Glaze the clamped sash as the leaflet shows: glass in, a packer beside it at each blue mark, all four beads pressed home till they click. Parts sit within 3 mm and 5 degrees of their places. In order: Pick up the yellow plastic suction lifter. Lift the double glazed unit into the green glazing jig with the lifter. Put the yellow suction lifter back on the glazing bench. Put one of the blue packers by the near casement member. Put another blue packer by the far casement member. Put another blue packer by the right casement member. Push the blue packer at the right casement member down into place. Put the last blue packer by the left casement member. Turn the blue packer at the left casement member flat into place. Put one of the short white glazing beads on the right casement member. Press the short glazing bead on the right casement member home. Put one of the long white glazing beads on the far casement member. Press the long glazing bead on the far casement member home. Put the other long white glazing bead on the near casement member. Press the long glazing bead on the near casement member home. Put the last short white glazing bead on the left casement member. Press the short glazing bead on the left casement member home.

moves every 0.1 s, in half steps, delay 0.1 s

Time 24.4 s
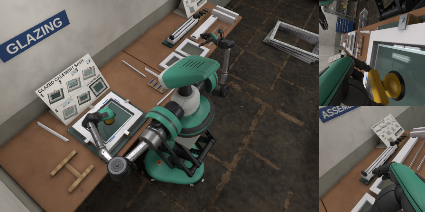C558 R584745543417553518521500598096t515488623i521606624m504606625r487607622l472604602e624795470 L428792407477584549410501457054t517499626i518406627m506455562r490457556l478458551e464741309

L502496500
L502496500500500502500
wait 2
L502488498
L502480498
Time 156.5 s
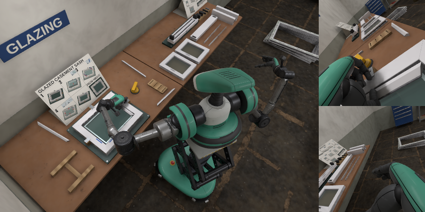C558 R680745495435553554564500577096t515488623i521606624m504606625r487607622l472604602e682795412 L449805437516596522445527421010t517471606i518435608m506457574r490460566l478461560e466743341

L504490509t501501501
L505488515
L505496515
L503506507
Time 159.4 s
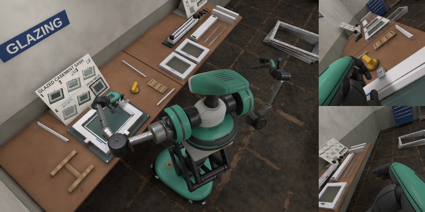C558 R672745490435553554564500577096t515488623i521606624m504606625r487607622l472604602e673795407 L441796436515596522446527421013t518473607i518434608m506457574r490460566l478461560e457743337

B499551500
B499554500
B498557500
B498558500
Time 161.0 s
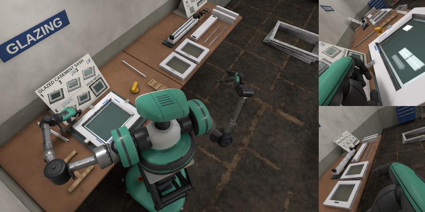C558 R610745458435553555564500577096t515488623i521606624m504606625r487607622l472604602e612795376 L380797404516596523446528421013t518473607i518434608m506457574r490460566l478461560e396743305

hold
hold
hold
hold
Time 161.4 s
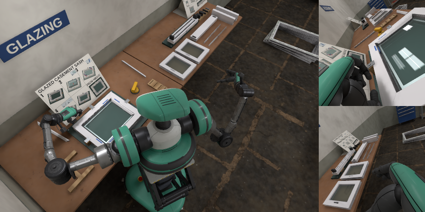C558 R610745459435553554564500577096t515488623i521606624m504606625r487607622l472604602e612795376 L380796404516596523446528421013t518473607i518434608m506457574r490460566l478461560e396743305

hold
L485496493498498508500
L468492486499496518500
L455488479499492526500
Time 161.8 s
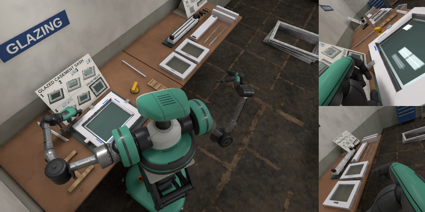C558 R611745459435553554564500577096t515488623i521606624m504606625r487607622l472604602e612795376 L379796404514597522445526420012t518473607i518434608m506457574r490460566l478461560e397742305

L448488476500492533500
L440490474501492537500
L432492471501490537500
L421496466497490528500
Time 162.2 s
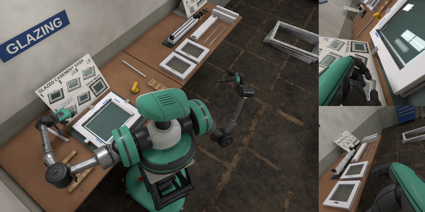C558 R611745459435553555564500577096t515488623i521606624m504606625r487607622l472604602e612795376 L367794399491597523445514417012t518473607i518434608m506457574r490460566l478461560e399742300

L409502464491490515500
L406514467487492495500
L412528471482494478500
L431546478479494470500
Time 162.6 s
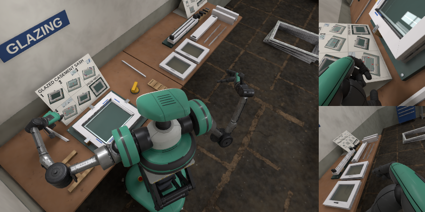C558 R611745459435553555564500577096t515488623i521606624m504606625r487607622l472604602e612795376 L349795392479596516450504413012t518473607i518434608m506457574r490460566l478461560e398742303

L452558486479494471500
L471566494484496479500
L484568497490496488500
L492558498
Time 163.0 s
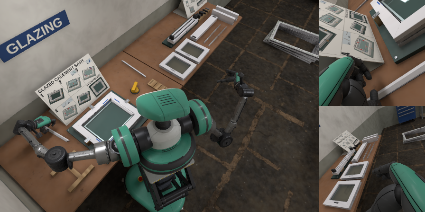C558 R610745459435553554564500577096t515488623i521606624m504606625r487607622l472604602e612795376 L338806388498600503454501411012t518473607i518434608m506457574r490460566l478461560e391743322

L496542497
L498522500
L500508500
hold
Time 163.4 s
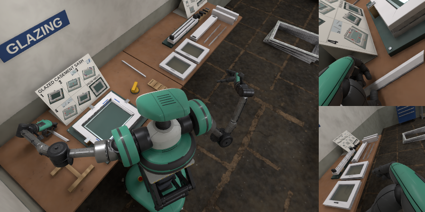C558 R611745459435553554564500577096t515488623i521606624m504606625r487607622l472604602e612795376 L337815387500600500455500411012t518473607i518434608m506457574r490460566l478461560e391746327

L500500500498500500500
hold
hold
hold
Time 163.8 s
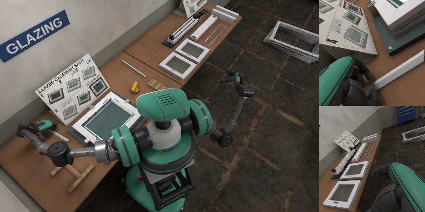C558 R611745459435553555564500577096t515488623i521606624m504606625r487607622l472604602e612795376 L337816387500600500455500411012t518473607i518434608m506457574r490460566l478461560e391746327

hold
hold
L500498498
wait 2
L500500500
hold
L497504504
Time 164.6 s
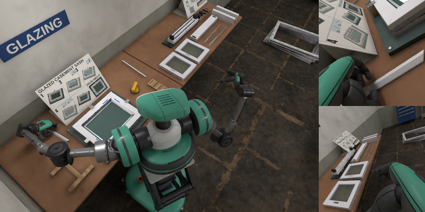C558 R611745459435553555564500577096t515488623i521606624m504606625r487607622l472604602e612795376 L337815387500600500455500411012t518473607i518434608m506457574r490460566l478461560e391746327

L494510509e498500522
L493516513502500500500
L492520509
L498522502
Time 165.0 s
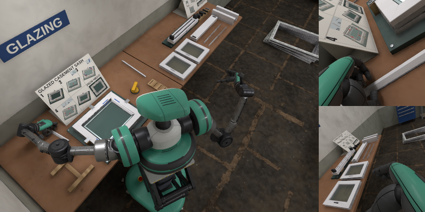C558 R611745459435553554564500577096t515488623i521606624m504606625r487607622l472604602e612795376 L335818389500600500455500411012t518473607i518434608m506457574r490460566l478461560e391747330

L500514502
L500510500
L500508500
L500506500
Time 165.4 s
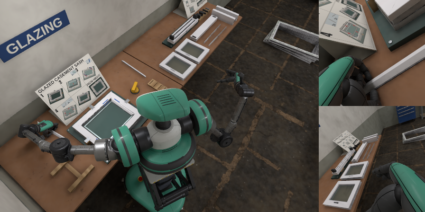C558 R611745459435553555564500577096t515488623i521606624m504606625r487607622l472604602e612795376 L335821389500600500455500411012t518473607i518434608m506457574r490460566l478461560e391748333

Lt500501500i500501500
Lt500498499i500504499m500500499r500500499l501499499
Lt500494498i501506498m500500497r500500497l501500497
Lt500493498i501506498l501500497
Lt500492498i501507498m500500497r500500497l501500497
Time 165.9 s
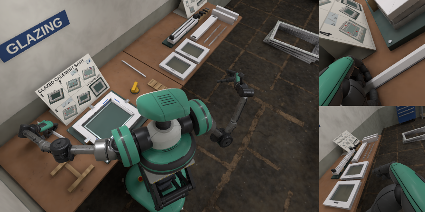C558 R611745459435553554564500577096t515488623i521606624m504606625r487607622l472604602e612795376 L335821389500600500455500411009t518471605i518437607m506457573r490460565l479461559e391749333

Lt501494498i501506498m500500497r500500497l501500497
Lt501494498i501506498m500500497
Lt501493497i501507497m500500497r500500497l500500498
L500496500t501492497i501508497m500500497l500500498
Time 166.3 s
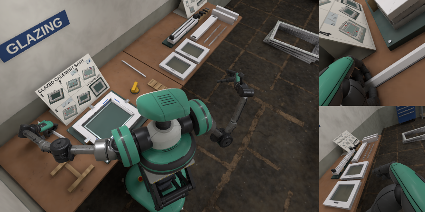C558 R611745459435553555564500577096t515488623i521606624m504606625r487607622l472604602e612795376 L335821389500600500455500411004t518467605i519440606m506457569r490460561l479461555e391749333

L500486498m500500497r500499497l500500498
L498458500i502509496m500500497l500499498
L498424500
L500406500t500491496m500499498r500499498
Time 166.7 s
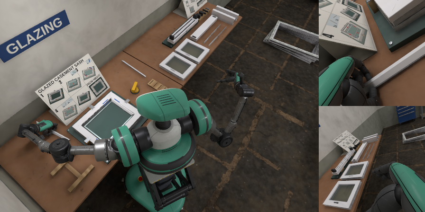C558 R610745459435553554564500577096t515488623i521606624m504606625r487607622l472604602e612795376 L335818389500600500455500411003t518467606i518440607m506457565r490459558l479461553e391747331

L500412498
L500430500498500500500m500498499r499499499l500499499
L500450500
L500468500
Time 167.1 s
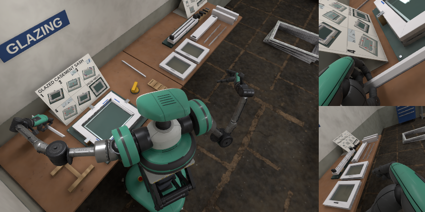C558 R611745459435553555564500577096t515488623i521606624m504606625r487607622l472604602e612795376 L335800389500600500455500411004t518467606i519440607m506455563r490458556l479460552e391742327

Lr500498499l500499500
L500496500
hold
hold
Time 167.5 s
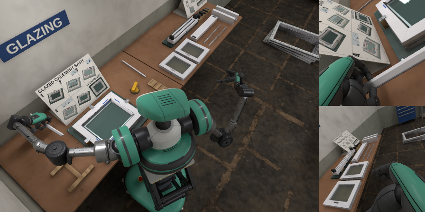C558 R611745459435553554564500577096t515488623i521606624m504606625r487607622l472604602e612795376 L335796389500600500455500411004t518467606i519440607m506455563r490457556l478458551e391741326

B500497503
B500489510
B499477520
B499465530
B499455538
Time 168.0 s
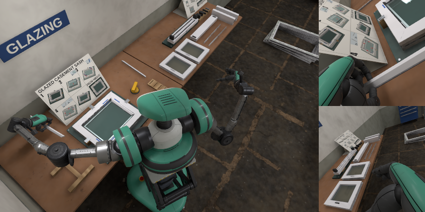C558 R610744463434553553562499579096t515488623i521606624m504606625r487607622l472604602e616795380 L337797385500600500457500409004t518467606i519440607m506455563r490457556l478458551e396741324

B500449543
B500447545
B500448544
B500452541
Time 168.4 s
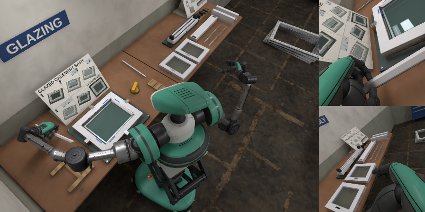C558 R615745485427553543551500586096t515488623i521606624m504606625r487607622l472604602e632795406 L355796371500600500470500405004t518467606i519440607m506455563r490457556l478458551e423741318

B500460534
B499470525
B499482515
hold
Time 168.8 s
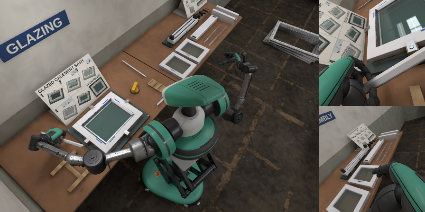C558 R617746500423553536543500590096t515488623i521606624m504606625r487607622l472604602e639795420 L368796363500600500479500402004t518467606i519440607m506455563r490457556l478458551e437741316

hold
hold
hold
hold
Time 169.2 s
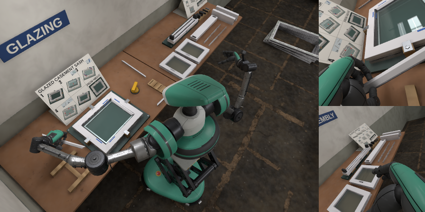C558 R615745500423553536542500591096t515488623i521606624m504606625r487607622l472604602e639795421 L367797362500600500479500402004t518467606i519440607m506455563r490457556l478458551e438741316

hold
hold
hold
L503498515500492500500
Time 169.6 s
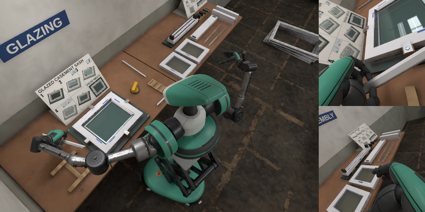C558 R616745501423553536542500591096t515488623i521606624m504606625r487607622l472604602e639795421 L368796362500600500479500402004t518467606i519440607m506455563r490457556l478458551e438741316

L508496534500484500500
L510494553500476500500
L512494563500468502500
L513494568500466502500
